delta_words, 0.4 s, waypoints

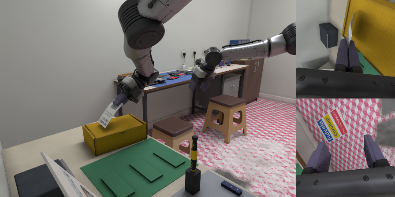R 243 255 979, -29 91 29, 90 16 40, 64. L -124 249 741, -68 57 -46, 47 82 32, 0. Base. Camera 403, -1 30 95, 100 2 0

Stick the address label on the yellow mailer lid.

R right 0 L right 11 down 31 away 4 cw 1 close 1 B500500500
